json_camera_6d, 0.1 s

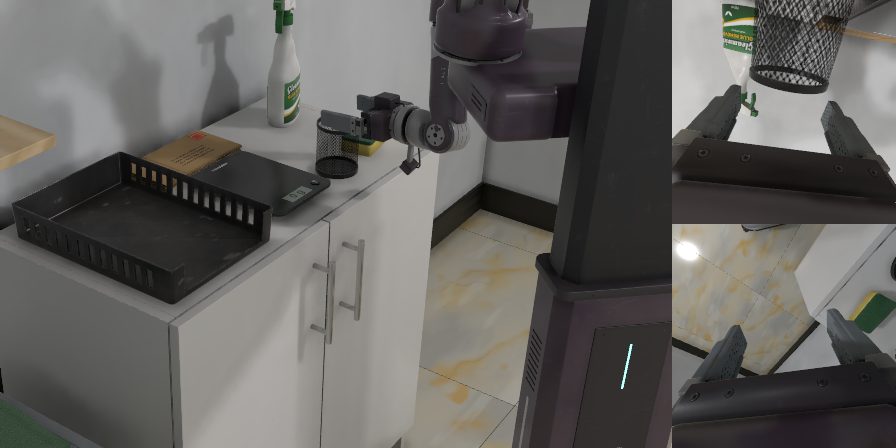R 290 -310 1993, -4 87 49, -98 6 -19, 94. L 18 -208 1984, -77 -24 59, -64 34 -69, 94. Camera 914, 4 -87 -49
{"right": {"position": [0.290, -0.310, 1.993], "rotation": [0.197, 0.484, -0.853, -0.980, 0.064, -0.190], "gripper": 0.094}, "left": {"position": [0.018, -0.208, 1.984], "rotation": [0.041, 0.908, 0.416, -0.636, 0.345, -0.691], "gripper": 0.094}}

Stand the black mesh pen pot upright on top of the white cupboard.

{"right": {"position": [0.290, -0.310, 1.993], "rotation": [0.197, 0.486, -0.851, -0.980, 0.063, -0.191], "gripper": 0.094}, "left": {"position": [0.022, -0.233, 1.966], "rotation": [0.034, 0.907, 0.419, -0.632, 0.344, -0.694], "gripper": 0.094}}
